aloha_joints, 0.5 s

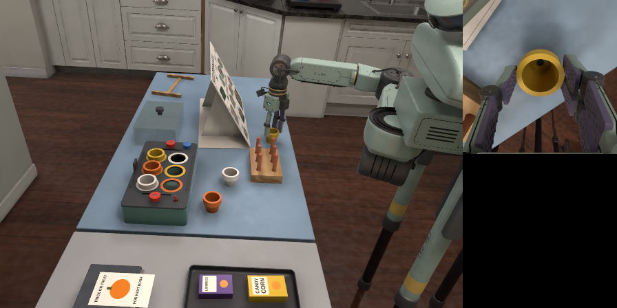R joints 104 98 -88 103 -82 90 29, 536 -390 52, 0 0 -100, -49 -87 0, 51. Torso joints 604. Base. Camera 447 785 710, 17 -82 -55, -97 -23 5
[1.809, 1.717, -1.544, 1.805, -1.424, 1.563, 0.510, 0.43, 0.604, 0.000, 0.000, 0.000]

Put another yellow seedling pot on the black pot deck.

[1.808, 1.764, -1.488, 1.784, -1.366, 1.609, 0.487, 0.38, 0.604, 0.000, 0.000, 0.001]
